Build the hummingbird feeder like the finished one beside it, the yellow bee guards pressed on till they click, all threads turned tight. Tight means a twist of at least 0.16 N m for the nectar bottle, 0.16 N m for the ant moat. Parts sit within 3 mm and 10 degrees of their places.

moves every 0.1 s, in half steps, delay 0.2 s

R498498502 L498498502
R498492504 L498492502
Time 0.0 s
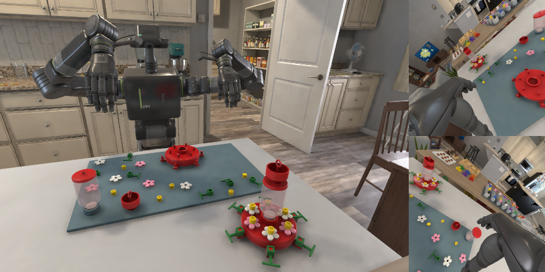C524 R429544406500600500524500403096t515488623i521606624m504606625r487607622l472604602e359538449 L519557470500600500476500597096t515512623i521394624m504394625r487393622l472396602e563546543

R498480504e495478509 L498480504e499494492
R497464506498500500500e494454515 L495466505498500500500e495486493
R495448505e493438521 L495452505e495476493
R495444505e497438522 L497444506e493468491
R496440501e500436520 L498440502e491462489
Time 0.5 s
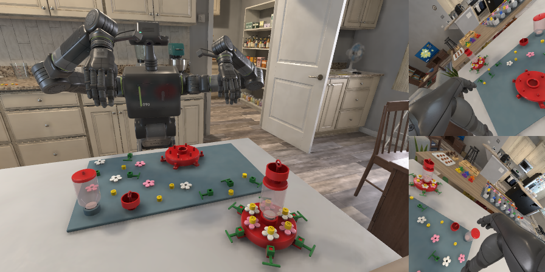C524 R429538407500600499524499403096t515488623i521606624m504606625r487607622l472604602e358530451 L518552471500600499476501597096t515512623i521394624m504394625r487393622l472396602e563543542

R498446502e500436520 L498444500e493458495
R498452500e498442518 L498450500e494458499
R498452502e500446516 L498452500e494458501
R498452500e500448514 L498452502e494460499
R498450502e500446514 L496450501e492460497
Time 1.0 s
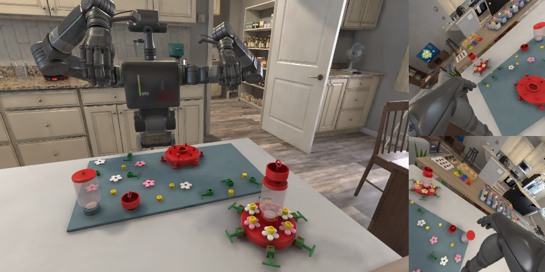C524 R429525407500600500524500403096t515488623i521606624m504606625r487607622l472604602e358515456 L519539471500600499476500597096t515512623i521394624m504394625r487393622l472396602e561533541

R498452500e500444514 L498450500e494458497
R498454500e501448512 L498454500e494460497
R498456500e501448512 L498454500e494462497
R498458500e501452510 L498456500e494464497
R498458500e501454510 L498456502e495466495
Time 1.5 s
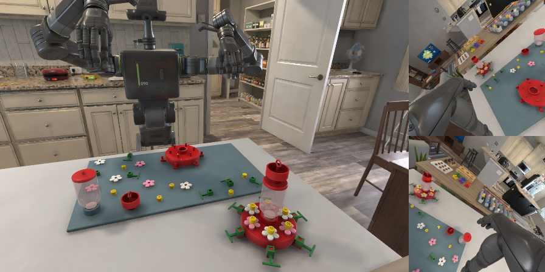C524 R429513407500600499524500403096t515488623i521606624m504606625r487607622l472604602e359502459 L519527471500600499476500597096t515512623i521394624m504394625r487393622l472396602e559524540

R498460500e501458508 L498460502e495470495
R498462500e499456508 L498462500e495472493
R498470502e497460506 L498470500e495474495
R498480500e496468503 L496478500e497484496
Le497494496
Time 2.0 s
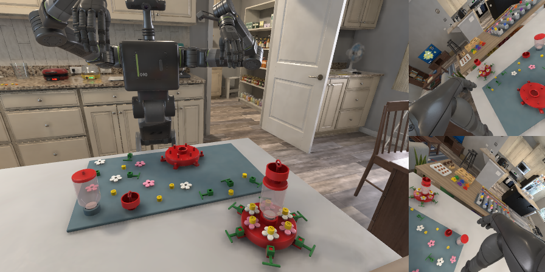C524 R430505406500600499524500403096t515488623i521606624m504606625r487607622l472604602e359491461 L519518470500600499476500597096t515512623i521394624m504394625r487393622l472396602e558516539

R496498501 L498498502502500500500
hold
hold
hold
hold
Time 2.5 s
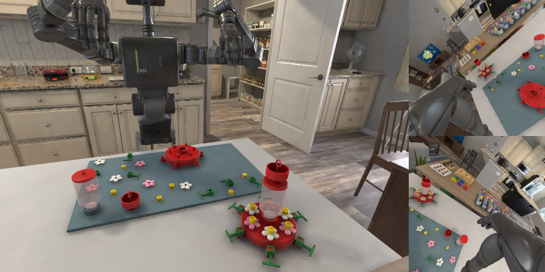C524 R430504406500600499524500403096t515488623i521606624m504606625r487607622l472604602e358489461 L519518470499600501476499597096t515512623i521394624m504394625r487393622l472396602e558516539

B505506502
B515516507
R504500499502500500500 B526528512
L515504494500500500500 B534537515
B538542516
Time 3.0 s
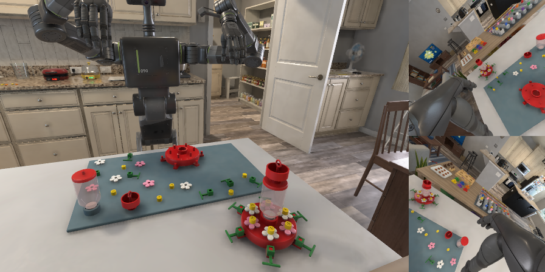C524 R436503404501600499526499403096t515488623i521606624m504606625r487607622l472604602e367489456 L525517470500600500474500597096t515512623i521394624m504394625r487393622l472396602e565516537

L508502497 B536540516
B530534514
B521523510
hold
hold
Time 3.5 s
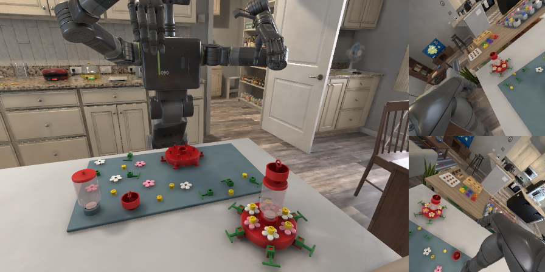C524 R471505391499600501531501405096t515488623i521606624m504606625r487607622l472604602e394489442 L556519462499600500469499595096t515512623i521394624m504394625r487393622l472396602e588516533

hold
hold
hold
R515502496
hold
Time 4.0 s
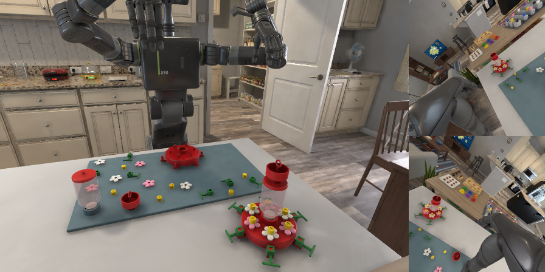C524 R468504392500600500531500405096t515488623i521606624m504606625r487607622l472604602e395489442 L553517463501600500469500595096t515512623i521394624m504394625r487393622l472396602e588516533

hold
hold
R494498503 L494496503
R498498502 Li499500500m500505500r500501500
Li497500500m500529496r500518501l500505503
